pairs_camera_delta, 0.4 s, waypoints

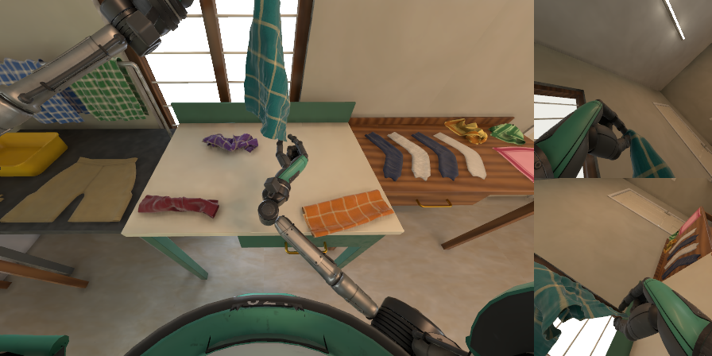R 55 -112 518, -25 -86 45, 97 -24 7, 4, tips 15 33 124, 16 61 126, 7 43 73, -10 40 64, -21 39 58. L -15 -332 281, 92 -12 37, -19 68 71, 0, tips 16 -40 123, 16 -55 124, 7 -45 63, -10 -43 56, -22 -42 51. Base. Head 0 48. Camera 1393, 0 -64 -77

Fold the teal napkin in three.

R: position x=+0 y=+4 z=-4 grip=+5 thumb thumb_x=+0 thumb_y=-4 thumb_z=+0 index index_x=-1 index_y=+3 index_z=+0 middle middle_x=+0 middle_y=+0 middle_z=+1 ring ring_x=+0 ring_y=+0 ring_z=+1 little little_x=+0 little_y=+0 little_z=+1 | L: thumb thumb_x=+0 thumb_y=-7 thumb_z=-2 index index_x=+1 index_y=+8 index_z=-3 middle middle_x=+0 middle_y=+0 middle_z=+0 ring ring_x=+0 ring_y=+0 ring_z=+0 little little_x=+1 little_y=+1 little_z=+1 | base forward=+0 left=+0 turn_left=+0.0
